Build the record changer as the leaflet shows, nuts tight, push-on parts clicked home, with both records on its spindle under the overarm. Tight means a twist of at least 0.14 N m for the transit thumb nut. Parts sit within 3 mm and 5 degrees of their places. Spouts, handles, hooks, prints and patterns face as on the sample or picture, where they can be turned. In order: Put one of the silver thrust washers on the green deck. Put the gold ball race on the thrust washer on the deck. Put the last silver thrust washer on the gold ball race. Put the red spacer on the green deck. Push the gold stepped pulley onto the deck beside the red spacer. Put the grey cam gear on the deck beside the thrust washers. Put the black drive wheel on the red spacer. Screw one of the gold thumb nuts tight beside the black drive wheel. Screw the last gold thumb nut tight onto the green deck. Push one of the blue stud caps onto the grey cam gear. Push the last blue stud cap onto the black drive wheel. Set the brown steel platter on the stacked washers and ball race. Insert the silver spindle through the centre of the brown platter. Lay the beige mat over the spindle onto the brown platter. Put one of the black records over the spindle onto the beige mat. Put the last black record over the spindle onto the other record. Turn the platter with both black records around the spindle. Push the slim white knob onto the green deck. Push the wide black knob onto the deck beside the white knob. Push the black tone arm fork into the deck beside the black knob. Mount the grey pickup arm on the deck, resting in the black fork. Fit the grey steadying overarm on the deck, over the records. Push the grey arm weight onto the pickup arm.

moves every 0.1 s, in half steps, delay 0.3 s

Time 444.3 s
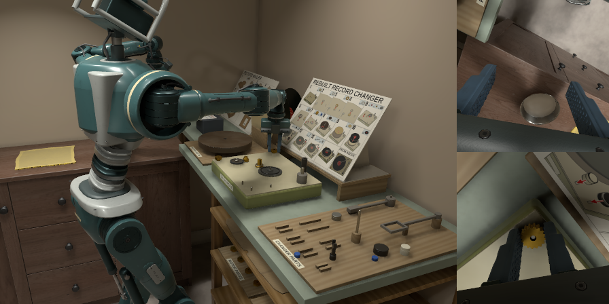C520 R546628605501600501598500483026e521561535 L424583638499600500421499439080e351544646

R496502495499608503500
R497502497499608503500
R497502497499606503500
R497502497498606501500
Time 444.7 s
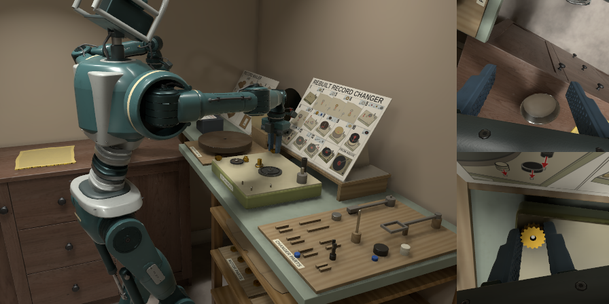C520 R547628605501600501560501420026e521561534 L424583638499600500421499439080e351544646

R497502497498606501500
R497502497498604501500
R497502499500590500500
R499502498500570500500
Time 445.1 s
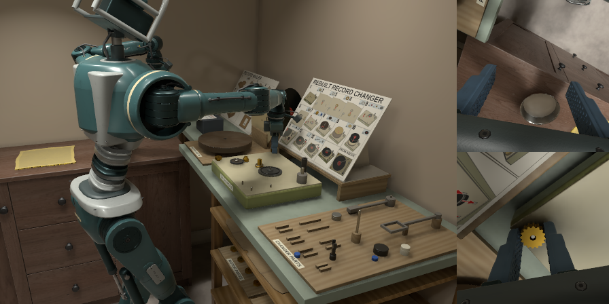C520 R546628605501600501488501401026e521561534 L424583638499600500421499439080e351544646

R499502498501540502505
hold
hold
hold
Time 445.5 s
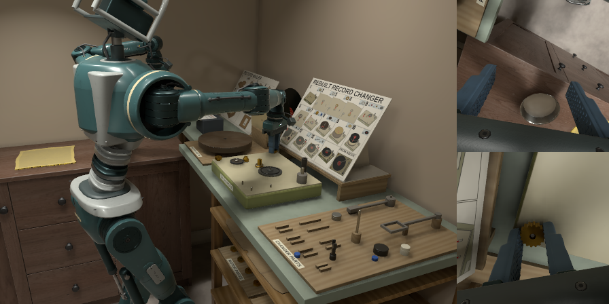C520 R546628605501600501439501421025e521561535 L423583638499600500421499439080e351544646

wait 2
R498502496498510501500
R498502496498518501500
R498502496498522501500
R498502496498520501500
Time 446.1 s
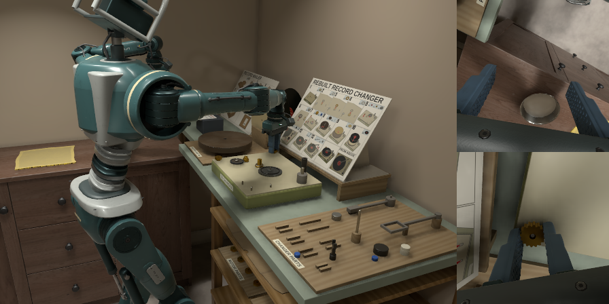C520 R546628605500600501433501426024e521561535 L423583638499600500421499439080e351544646

R498502496498514501500
hold
hold
R498502496500510500500
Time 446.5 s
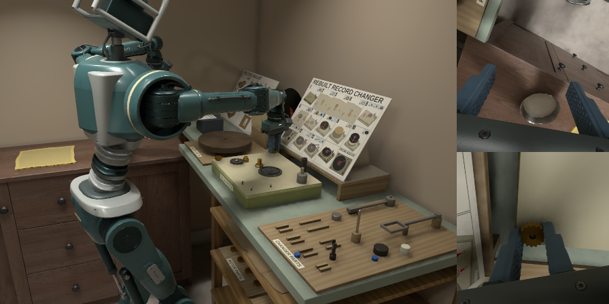C520 R546628605500600501424501435024e521561535 L424583638499600500421499439080e351544646

R498502496500518500500
R498502496498522501500
R498502496498522501500
hold
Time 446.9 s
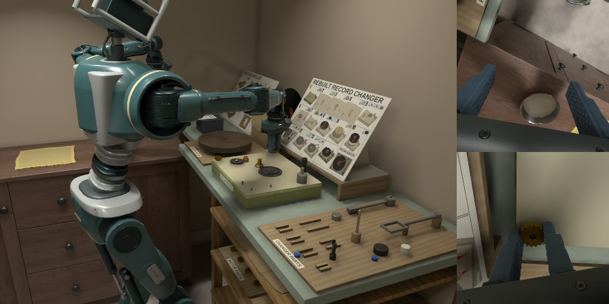C520 R546628605501600501421501438024e521560535 L424583638499600500421499439080e351544646

hold
hold
R497500499498502501510
hold
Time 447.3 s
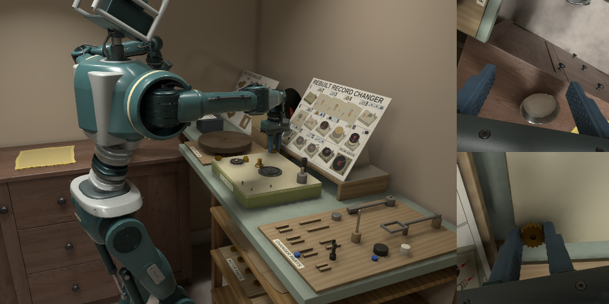C520 R546628605501600501414501449025e521560535 L424583638499600500421499439080e351544646

R497500499501502502500
hold
R501490497
R502470495
R508444479500502500500
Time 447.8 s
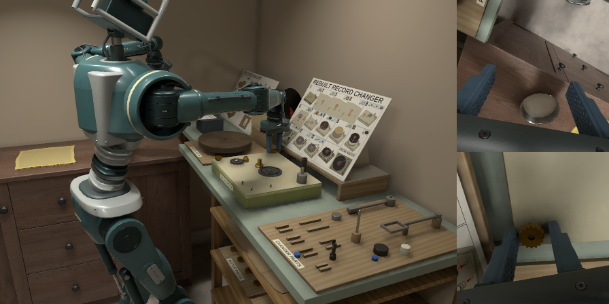C520 R546628605500600500414500449035e521561535 L423583638499600500421499439080e351544646

R515422453500506500500
R523422425500510500500
R529442405500512500500e546454404
R533468395500512500495
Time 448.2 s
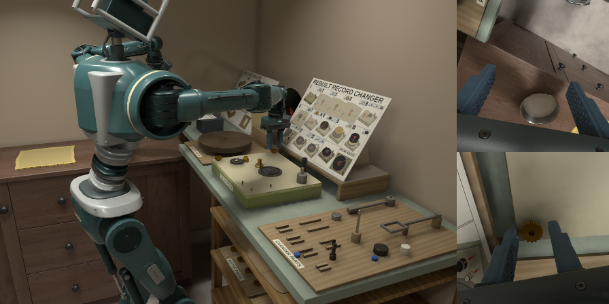C520 R546622603500600501413500450035e523557532 L423583638499600500421499439080e351544646

R535488387498514501500
R538498384498514501500
R536500385498514501500
R537500382500514500500
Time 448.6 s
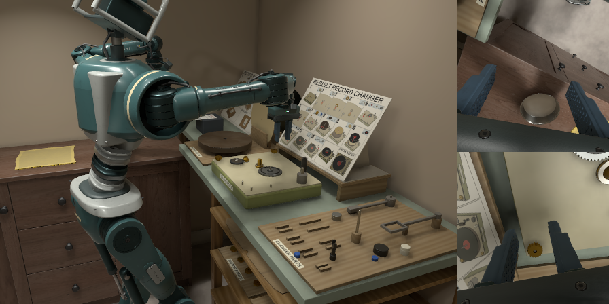C520 R551610588501600501410501456035e532548512 L423583638499600500421499439080e351544646

R535500383500514500500
R537502382498514501500
R537502387498512501500
R538500384500514500500
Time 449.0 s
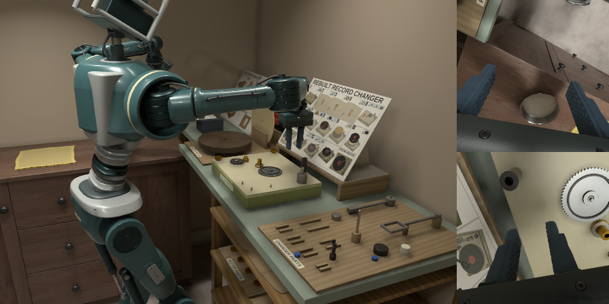C520 R559609561501600501406501467030e536547489 L424583638499600499421499439080e351544646

R536500385500514500500
R536500385500514500500e473500420
R537500387498514501500
R536500385498514501500
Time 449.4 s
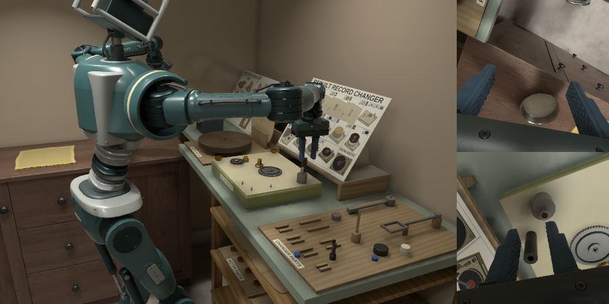C520 R566609539501600501403501475030e534548468 L424583638499600499421499439080e351544646

R538500384500514500500
R536500385500514500500
R536500385500514500500
R538500384500514500500
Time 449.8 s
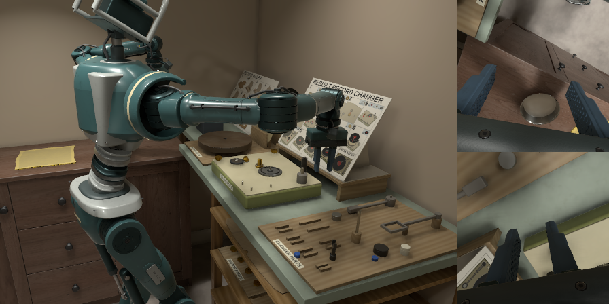C520 R573609515501600501401501485030e528550453 L423583638499600500421499439080e351544646

R538502384498514501500
R536506385498514501500
R534516386500514500500
R533534393500512500500
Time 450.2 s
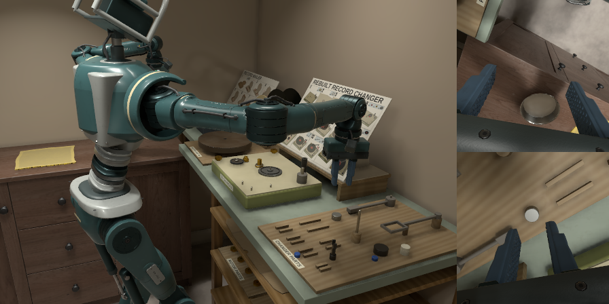C520 R582609487501600501400501496030e521552442 L423583638499600500421499439080e351544646

R531558404499512498500
R526576419499510498500e508506508
R522584430497508499500e513508516
R517572449497506499500e518510521
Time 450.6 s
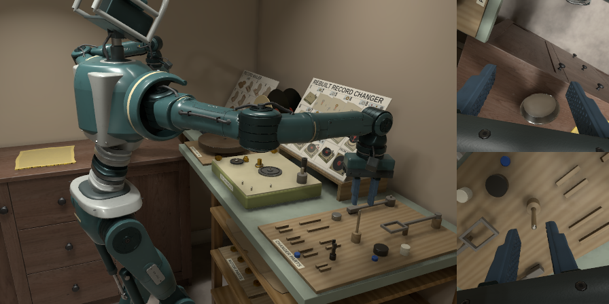C520 R588612466500600501400500505030e518554438 L423583638499600500421499439080e351544646

R511552474
R505528491
hold
R498502501
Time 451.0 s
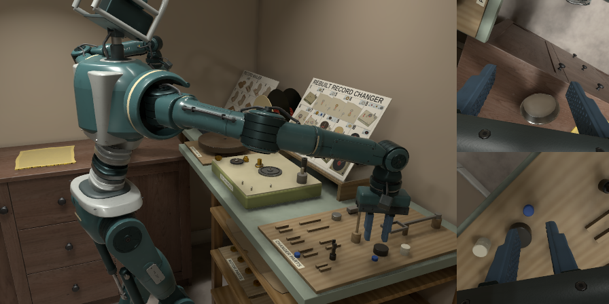C520 R593629449500600500401500512030e520556441 L424584638499600500421499439080e351544646

hold
hold
R499512498
R499524498
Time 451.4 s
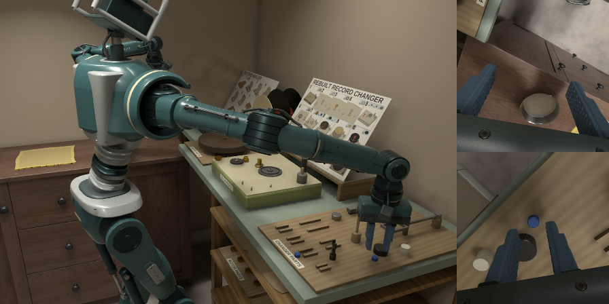C520 R594632447501600500401501512030e521557442 L423583638499600500421499439080e351544646

R499532498
R500530500
R500522500
R500512500
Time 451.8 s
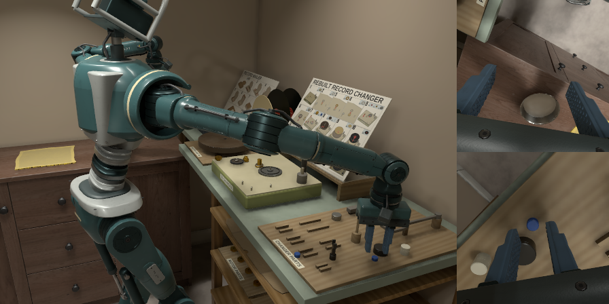C520 R594635447501600500401501513030e521558442 L423583638499600500421499439080e351544646

hold
R500502500
R500500500500500500470
hold
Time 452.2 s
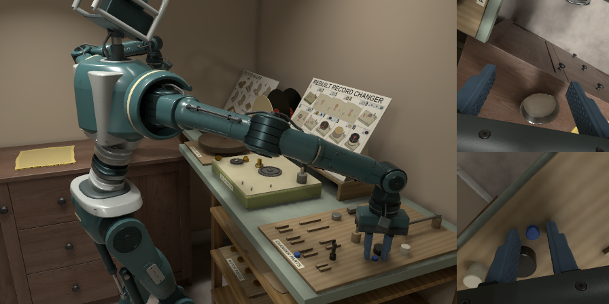C520 R594639447501600500401501512030e522559444 L424583638499600500421499439080e351544646

hold
hold
hold
hold
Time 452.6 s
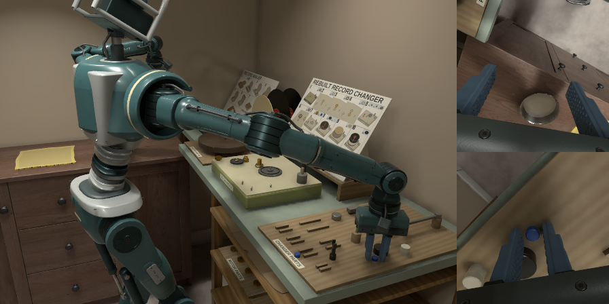C520 R593640447501600500401501512023e522560444 L423583638499600500421499439080e351544646

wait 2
R500478500
R499452503
R492424517500498500500
R482408534501494502500
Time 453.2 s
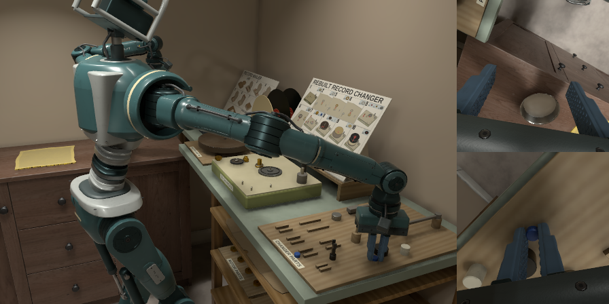C520 R593639447501600500401501512013e522560444 L424583638499600500421499439080e351544646

R472404551501490502500
R465410565500486500500
R458430581500482500500
R450454593501480502500
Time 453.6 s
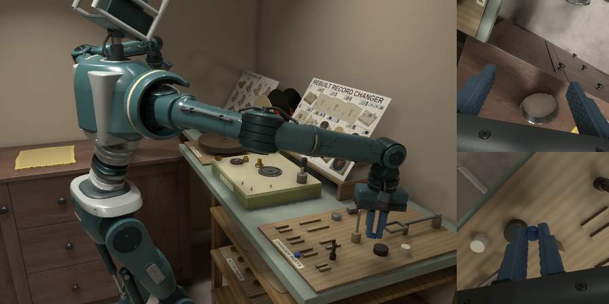C520 R591623452501600500400501510013e519556439 L423583638499600500421499439080e351544646

R446480603501478502500
R445494606501478502500
R445500606501478502500
R444502609501478502500
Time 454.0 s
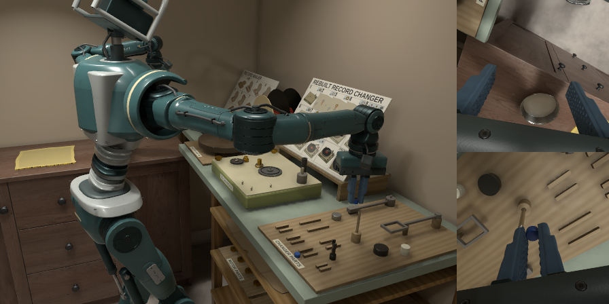C520 R582610469501600500400501497013e515554435 L423583638499600500421499439080e351544646

R444502609500478500500e523486527 Le500502500
R445502606500478500500
R443498607502476499500
R441502608501476502500
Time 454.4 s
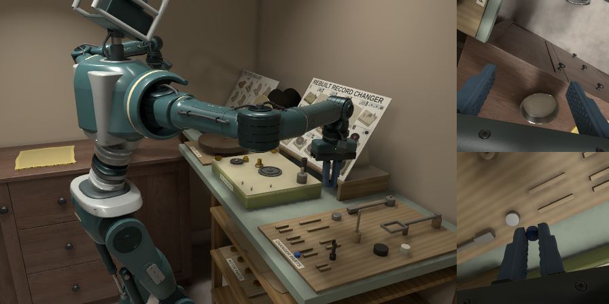C520 R572610489501600500401501483013e518554437 L423583638499600500421499439080e351544646

R444500609501478502500
R447500605501478502500
R445500606502478499500e534480575
R445500606502478499500e532482580
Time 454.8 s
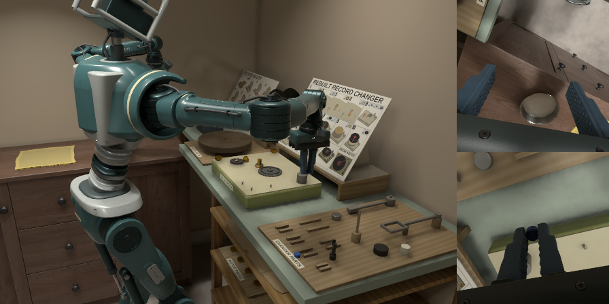C520 R559610514501600500406501465013e524551446 L423583638499600500421499439080e351544646

R443500607500478500500e529484590
R446506603500478500500
R453528594500480500500
R461548577503484501500
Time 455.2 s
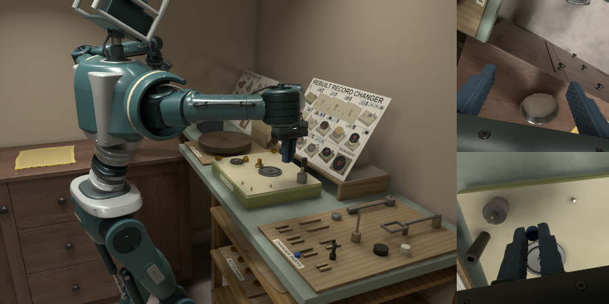C520 R549610534501600501412501452013e531548461 L423583638499600500421499439080e351544646

R476548545
R491534519502496499500
R498518505
hold
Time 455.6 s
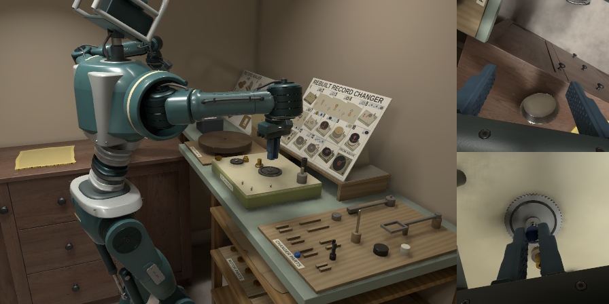C520 R539617555500600501420501439013e536548480 L423583638499600500421499439080e351544646

hold
hold
hold
hold
R502498499
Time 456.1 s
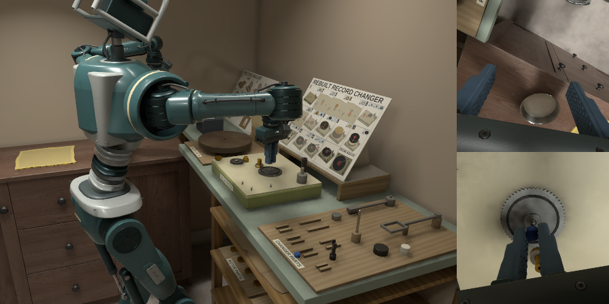C520 R538620556501600501421501439013e536550482 L423583638499600500421499439080e351544646

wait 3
R500510500
R500520500
R498524501
R498518501
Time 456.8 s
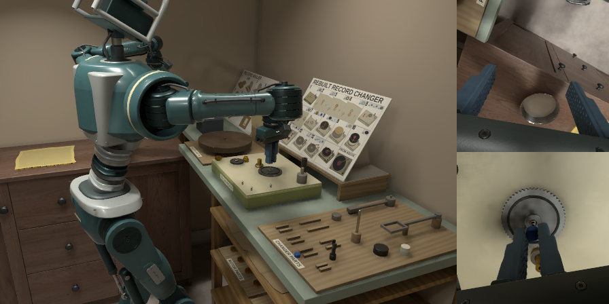C520 R538620556501600501421501439013e536550482 L423583638499600500421499439080e351544646

R500516500
R500512500
R500508500
hold
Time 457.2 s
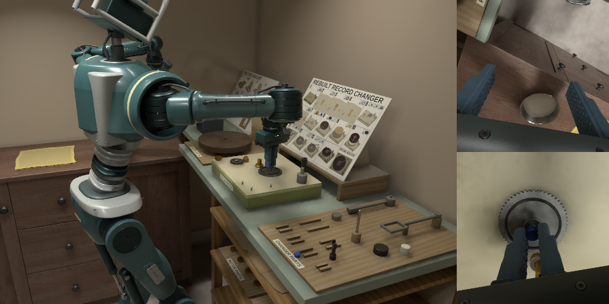C520 R538624556501600501421501439013e536552483 L424583638499600500421499439080e351544646

hold
R500506500
R500512500
R500518500
R500526500
R500530500
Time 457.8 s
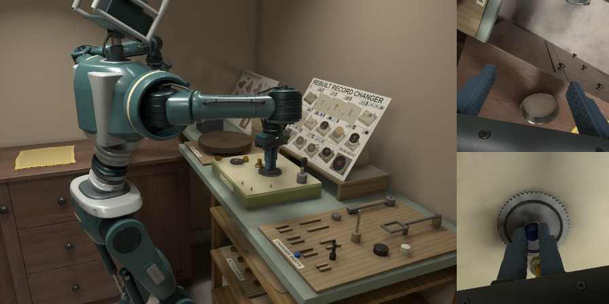C520 R538625556501600501421501439013e536553483 L423583638499600500421499439080e351544646

R500534500
hold
R500532500499500503500
hold
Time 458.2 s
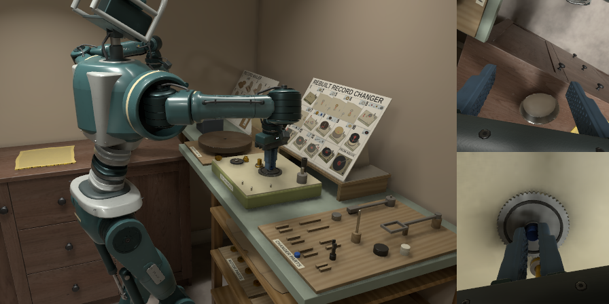C520 R538625556501600501421502439013e536553483 L423583638499600500421499439080e351544646

hold
R500524500
R500516500
R500506500
R500500500
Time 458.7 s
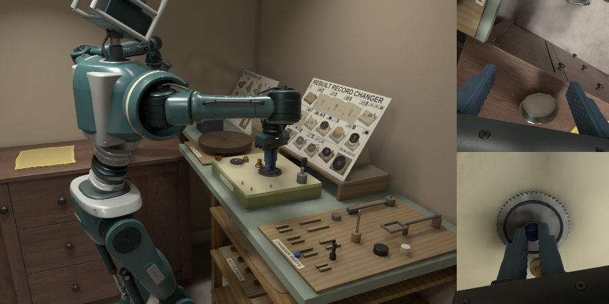C520 R538626556501600501421501439013e536553483 L423583638499600500421499439080e351544646

R500498500
hold
hold
R500498500500500500510
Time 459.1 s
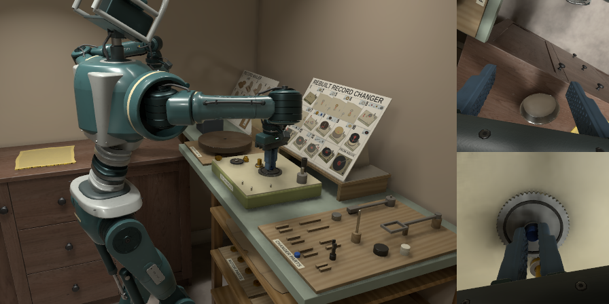C520 R538626556500600501421501439013e536553483 L423583638499600500421499439080e351544646

hold
hold
hold
R499492494500498500500
R502474484500494500500
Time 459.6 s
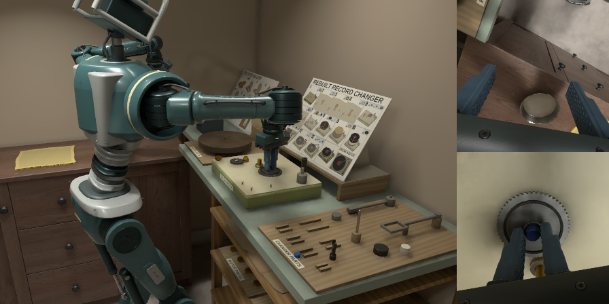C520 R538625556500600501421501439023e536553483 L424583638499600500421499439080e351544646

R504468457500484500500
R508480421500472500500e487488419
R508494392500464500500e477494395
R509500383500460500500
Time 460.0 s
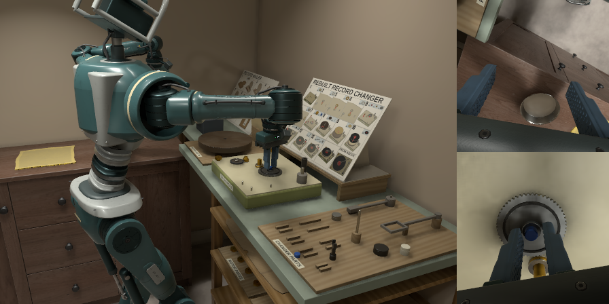C520 R538623555500600501422501438023e536552481 L424583638499600500421499439080e351544646

R507502384498458501497
R508500386498458501500
R509500383498460501500
R509502383500460500500
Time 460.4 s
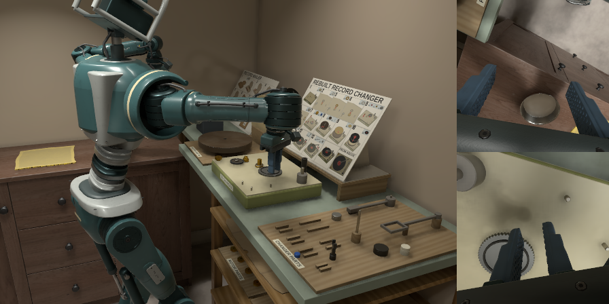C520 R540620535501600501439501421023e532551461 L424583638499600500421499439080e351544646

R510502385500458500500
R509502383499458498500
R507500384497458499500
R508500386498458501500
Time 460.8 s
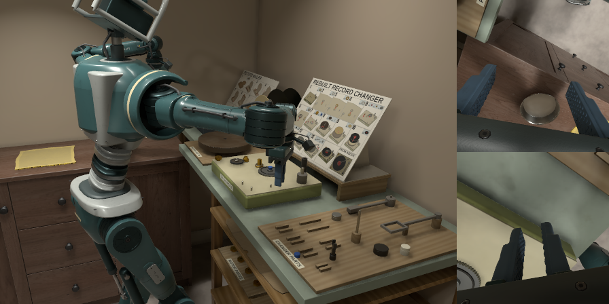C520 R541620514500600501461501408020e519554439 L423583638499600500421499439080e351544646

R510500385498458501500e417524448
R510500385500460500500
R509506388500460500500
R509512388500460500500
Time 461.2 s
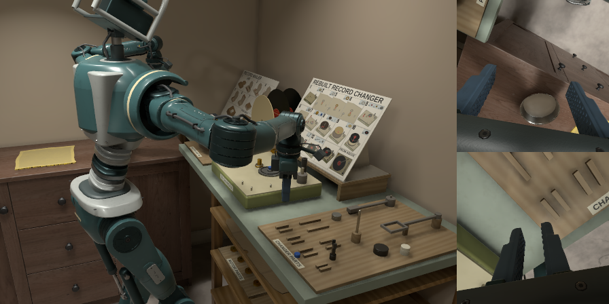C520 R542620489501600501490501401020e502558424 L423583638499600500421499439080e351544646

R508528397500462500500
R507550414497468499500e462506488
R505558441497478499500e480504493
R503546471500488500500e493506499
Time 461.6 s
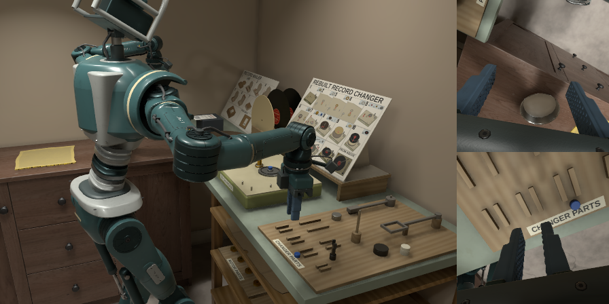C520 R544622462500600501522501402020e485561416 L423583638499600500421499439080e351544646

R500524489500496500500e500500500
R501510497e500500500
hold
hold
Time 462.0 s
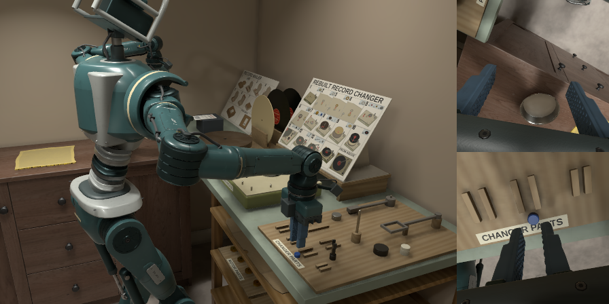C520 R545632449500600501538501408020e480562414 L424583638499600500421499439080e351544646

hold
hold
hold
R499500503
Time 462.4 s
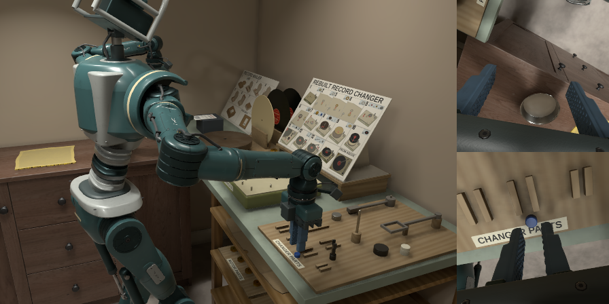C520 R545633449501600500538500408020e480562414 L423583638499600500421499439080e351544646

hold
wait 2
R500512500
R500524500
R500530500
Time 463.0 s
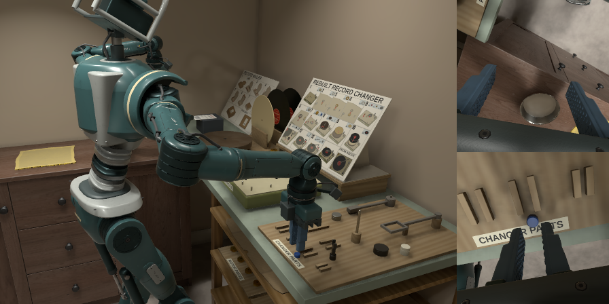C520 R545633449501600500538500408020e480562414 L423583638499600500421499439080e351544646

R499528503
R498520501
R500512500
R502506499
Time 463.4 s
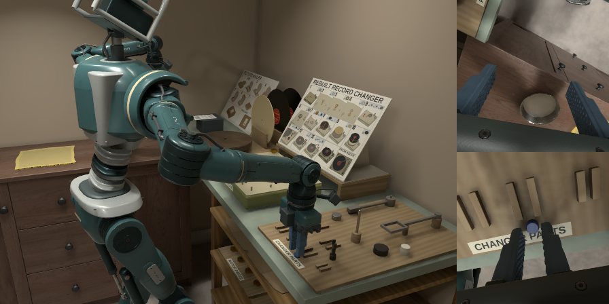C520 R545638449500600500538500408020e481562414 L424583638499600500421499439080e351544646

hold
hold
R498500501500500500480
hold
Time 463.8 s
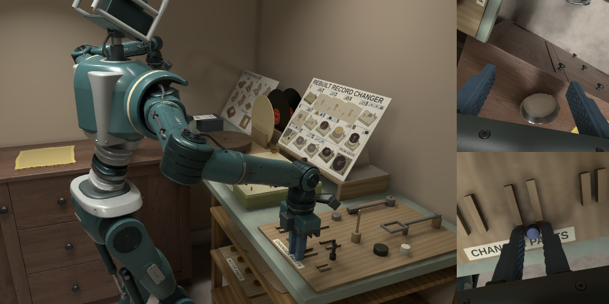C520 R545640449501600500538500408020e482562415 L423583638499600500421499439080e351544646

R500500500
hold
hold
hold
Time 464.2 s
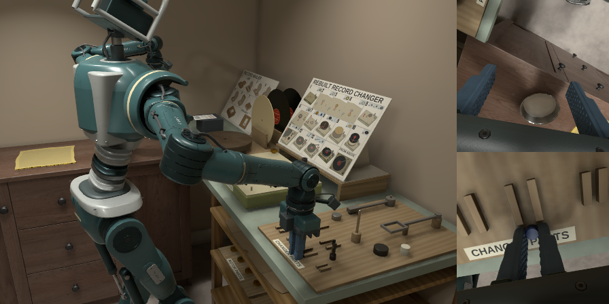C520 R545640449501600500538500408014e482562415 L423583638499600500421499439080e351544646

R497480508
R493458520
R487434540e496506500
R480424561
R476436582
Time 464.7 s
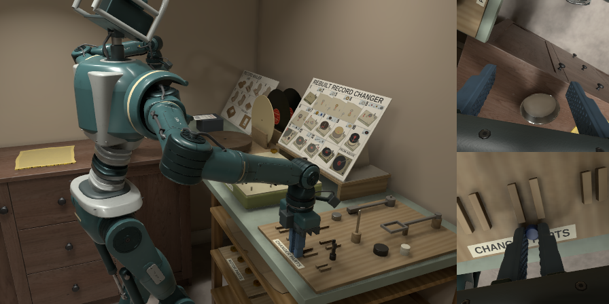C520 R545637450501600500538500408013e482562414 L424583638499600500421499439080e351544646

R471460599
R468482609
R467496612
R467502612
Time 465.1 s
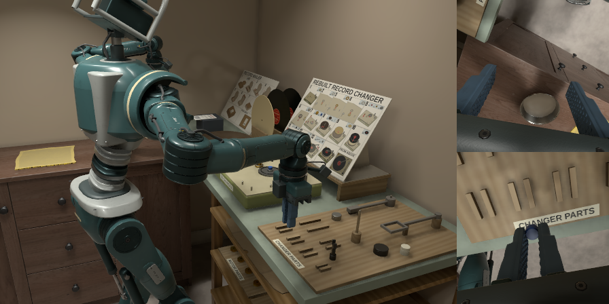C520 R541625462501600500538500408013e483562415 L423583638499600500421499439080e351544646

R466500610
R465500611
R465500613
R467498612e591482585
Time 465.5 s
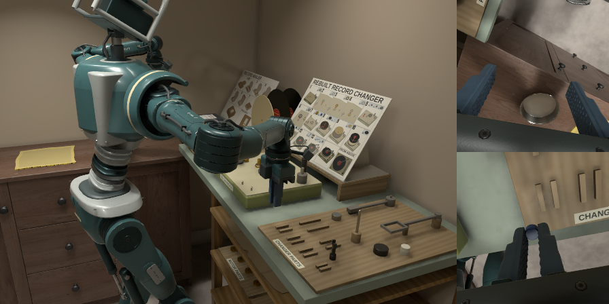C520 R534623488501600500538500408013e497559421 L423583638499600500421499439080e351544646

R467498612e587476598 Le499496498
R467498612
R469496611
R465494613
